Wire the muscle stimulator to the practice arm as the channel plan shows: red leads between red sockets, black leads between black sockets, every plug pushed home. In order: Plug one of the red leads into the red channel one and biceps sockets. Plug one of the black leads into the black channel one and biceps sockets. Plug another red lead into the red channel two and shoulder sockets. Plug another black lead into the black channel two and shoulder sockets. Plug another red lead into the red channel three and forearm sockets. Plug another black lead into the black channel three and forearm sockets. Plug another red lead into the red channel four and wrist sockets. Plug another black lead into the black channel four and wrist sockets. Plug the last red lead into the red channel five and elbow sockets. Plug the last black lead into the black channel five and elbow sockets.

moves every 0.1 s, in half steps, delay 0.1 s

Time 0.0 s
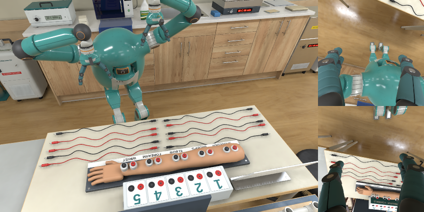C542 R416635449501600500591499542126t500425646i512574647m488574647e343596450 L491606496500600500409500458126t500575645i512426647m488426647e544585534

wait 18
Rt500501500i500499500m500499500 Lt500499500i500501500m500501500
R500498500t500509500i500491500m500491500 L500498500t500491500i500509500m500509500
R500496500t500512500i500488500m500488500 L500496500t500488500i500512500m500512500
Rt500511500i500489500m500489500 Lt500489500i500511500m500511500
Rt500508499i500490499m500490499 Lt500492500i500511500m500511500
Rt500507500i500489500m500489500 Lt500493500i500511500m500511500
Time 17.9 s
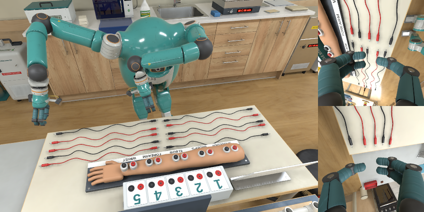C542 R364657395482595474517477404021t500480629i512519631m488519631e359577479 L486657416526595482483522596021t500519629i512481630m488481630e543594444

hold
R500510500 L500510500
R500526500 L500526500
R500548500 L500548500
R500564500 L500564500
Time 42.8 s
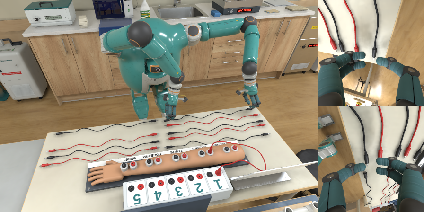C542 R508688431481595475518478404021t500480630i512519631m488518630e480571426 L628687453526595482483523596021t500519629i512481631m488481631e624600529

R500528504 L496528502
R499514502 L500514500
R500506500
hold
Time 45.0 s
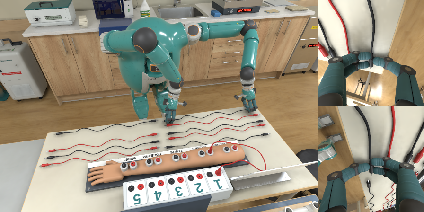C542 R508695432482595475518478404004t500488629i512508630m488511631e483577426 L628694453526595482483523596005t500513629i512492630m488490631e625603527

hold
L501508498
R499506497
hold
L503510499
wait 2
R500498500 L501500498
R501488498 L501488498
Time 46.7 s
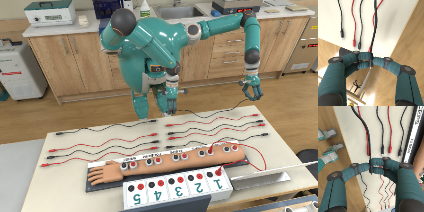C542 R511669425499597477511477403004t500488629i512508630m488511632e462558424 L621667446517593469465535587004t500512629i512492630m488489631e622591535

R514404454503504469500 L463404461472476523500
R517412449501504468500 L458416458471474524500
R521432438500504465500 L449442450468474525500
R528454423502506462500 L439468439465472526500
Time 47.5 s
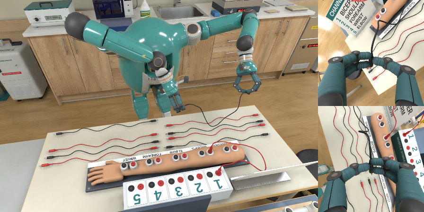C542 R522641396549585479492480402004t500488629i512508630m488511632e426561416 L599641423507574433424547544004t500512629i512492630m488489631e623591531

R539506395501506452500e485572467 L424504425463468529500e503564410
R539506395501506452500e491582464 L424502425463470529500
R541502398503506453500 L427500427463470529500
R538514404504506455500 L428506430464470528500
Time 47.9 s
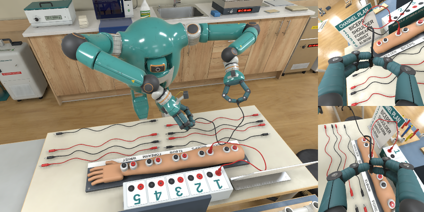C542 R532640374574563478483487402004t500488629i512508630m488511632e421577408 L583641406510556417408537514004t500512629i512492630m488489631e624605512

R538516406500504458500 L429498428464470525500
R535532411500504462500 L427500427467470524500e433616396
R534548418502504466500 L427500427468472525500e408630404
R530560427502504471500 L428500430470476522500e387634420
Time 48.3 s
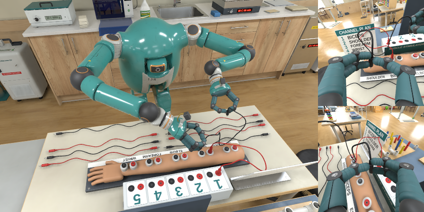C542 R540644353589539477477495403004t500488629i512508630m488511632e423610402 L567641390520536409403518486004t500512629i512492630m488489631e615629489

R523568444501504479500 L439506442476480516500e393612442
R517554464499502486500 L453506457484486511500e413578466
R511536481501500491500 L472510476490492505500e445550487
R506520494 L489510491e471532501
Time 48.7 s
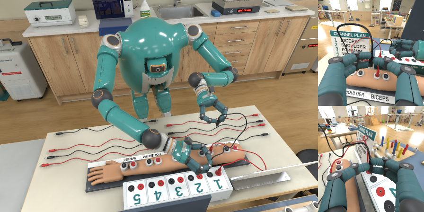C542 R544656340594525475474501403004t500488629i512508630m488511632e435636406 L555641377529524408405502470004t500512629i512492630m488489631e593652476

R503510499498502499500 L498508499497500501500
hold
hold
hold
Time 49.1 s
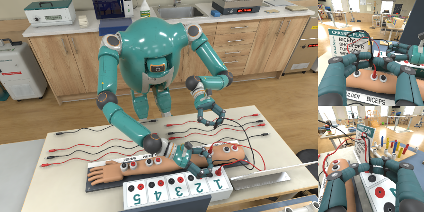C542 R545659339594523474473501404004t500488629i512508630m488511632e438639408 L554643376530522407405500469004t500512629i512492630m488489631e589656476

hold
hold
hold
hold
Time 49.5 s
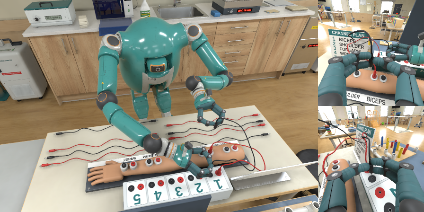C542 R545659339594523474473501404004t500488629i512508630m488511632e438639408 L554643376530522407405500469004t500512629i512492630m488489631e589656476

hold
hold
R500504500
R500512500
R503520499500498500500
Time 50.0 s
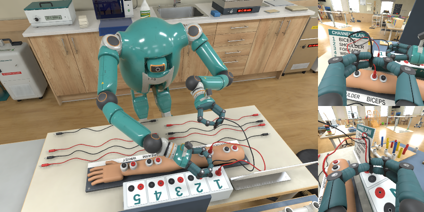C542 R545659339594523474473501404004t500488629i512508630m488511632e438639408 L554643376530522407405500469004t500512629i512492630m488489631e590656476

R504524498
R504522498
R503518499
R500516500
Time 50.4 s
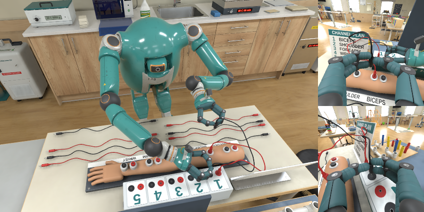C542 R546664339594523475474501403004t500488629i512508630m488511632e441641409 L554643376530522407405500469004t500512629i512492630m488489631e590656476

R500518500
R500514500
R500514500
hold
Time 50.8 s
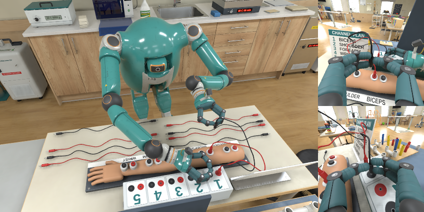C542 R546666339594523475474501403004t500488630i512507630m488511632e443643410 L554643376530522407405500469004t500512629i512492630m488489631e590656476

hold
hold
hold
hold
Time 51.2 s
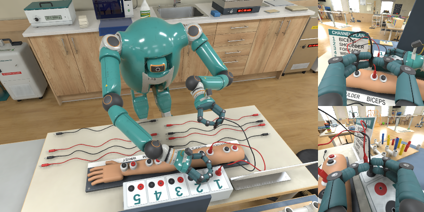C542 R546667339594523475474501403004t500488630i512507630m488511632e443643410 L554643376530522407405500469004t500512629i512492630m488489631e590656476

hold
R500508500t500520485i500485490m500481488
R500512500t500521484i500484490m500480487
R499520502
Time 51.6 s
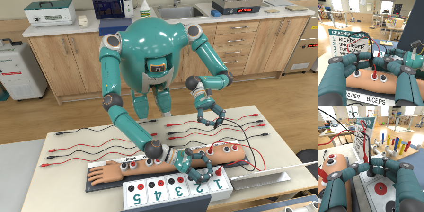C542 R546667339594523475474501403003t500488630i512507630m488511632e443643410 L554643376530522407405500469004t500512629i512492630m488489631e590656476

R499528502i500484489
R500534500
R500538500
R499532502
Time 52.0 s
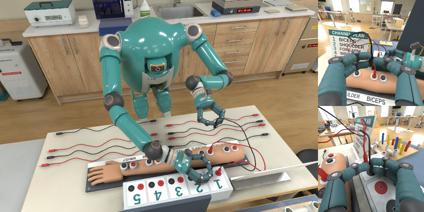C542 R546669339594522475474501403003t500488630i512507630m488511631e445644411 L553643377530522407405500469004t500512629i512492630m488489631e590656476

hold
R499534502
hold
hold
R499524502
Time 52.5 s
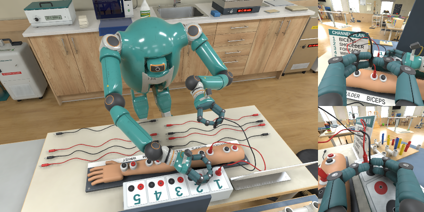C542 R546669339594521475474501403003t500488630i512507630m488511631e445644411 L553643377530522407405500469004t500512629i512492630m488489631e590656476

R499516502
R501506503500500500500
R501498503
hold
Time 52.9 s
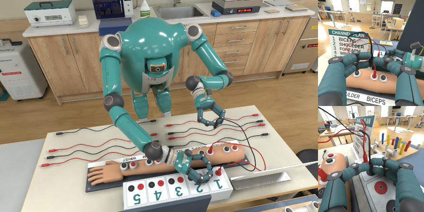C542 R546669339594522475474501403003t500488630i512507630m488511631e444645411 L554643376530522407405500469004t500512629i512492630m488489631e590656476

hold
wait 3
Rt500515489i500490493m500486491
Rt500503496i500502498m500498497
Rt500493500i500510500m500507499
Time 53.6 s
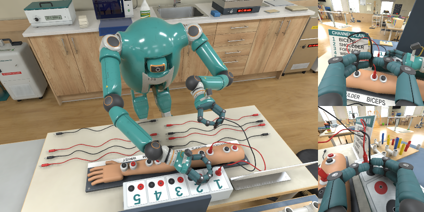C542 R546669339594522475474501403003t500488630i512507630m488511631e444645411 L554643376530522407405500469004t500512629i512492630m488489631e590656476

R502498501t500491501i500512501m500508499
Rt500490502i500511502m500509500
R498502499t500496500i500505501m500504500
Ri500501500
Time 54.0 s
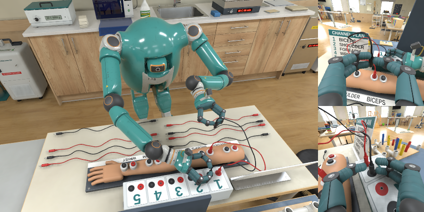C542 R546668339594522475474501403019t500481630i512518631m488518630e444644411 L554643376530522407405500469004t500512629i512492630m488489631e590656476

hold
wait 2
R496502500
R489498503
R480488506
